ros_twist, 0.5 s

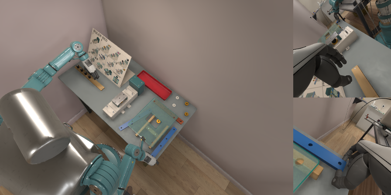R 266 -375 -4, 26 -5 -97, -17 -99 0, 15, tips 18 25 106, 18 67 108, 6 44 68. L 519 254 135, 0 0 -100, 20 98 0, 34, tips 15 -22 124, 24 -72 125, 6 -72 125. Base. Camera 111 -334 1120, 41 16 -90, 49 -87 7

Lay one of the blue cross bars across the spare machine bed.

right_twist: {linear: {x: -0.088, y: 0.014, z: 0.006}, angular: {x: 0.00, y: -0.01, z: 0.00}}
right_gripper: {position: 0.000}
right_thumb: {thumb_x: 0.000, thumb_y: -0.003, thumb_z: -0.001}
right_index: {index_x: -0.001, index_y: 0.002, index_z: 0.001}
right_middle: {middle_x: 0.000, middle_y: 0.002, middle_z: -0.007}
left_twist: {linear: {x: 0.000, y: 0.000, z: 0.000}, angular: {x: 0.00, y: 0.00, z: 0.00}}
left_gripper: {position: 0.035}
left_thumb: {thumb_x: 0.000, thumb_y: 0.000, thumb_z: 0.000}
left_index: {index_x: 0.000, index_y: 0.000, index_z: 0.000}
left_middle: {middle_x: 0.000, middle_y: 0.000, middle_z: 0.000}
cmd_vel: {linear: {x: 0.000, y: 0.000}, angular: {z: 0.000}}
